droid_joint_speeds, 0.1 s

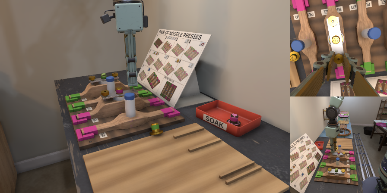R joints 3 34 124 -1 22 -165, 650 -33 118, 0 0 -100, 29 96 0, 25. Torso joints 146. Camera 398 -697 329, 38 85 -37, 90 -42 -3

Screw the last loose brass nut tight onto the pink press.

[0.00, 0.02, 0.01, 0.00, -0.03, 0.00, 0.91, 0.000]
